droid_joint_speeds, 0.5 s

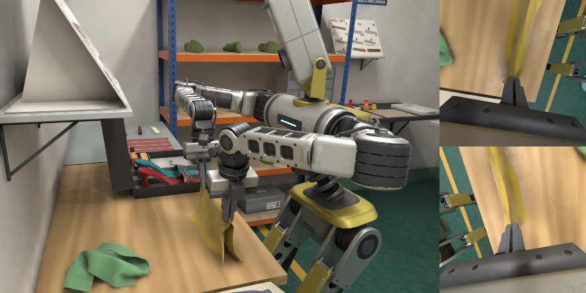R joints 98 39 -93 124 -83 77 2, 340 -68 118, 2 20 -98, 99 -12 -1, 3. L joints 105 50 -101 121 -76 75 -29, 365 137 118, -3 -20 -98, -99 12 0, 2. Torso joints 341. Base. Camera 710 824 531, -40 -87 -30, -91 41 2

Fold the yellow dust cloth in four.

[-0.09, 0.23, 0.10, -0.18, 0.53, 0.22, -0.40, 0.95, -0.08, -0.36, 0.09, -0.34, 0.47, 0.23, 0.08, 1.00, 0.000, 0.000, 0.000, 0.000]
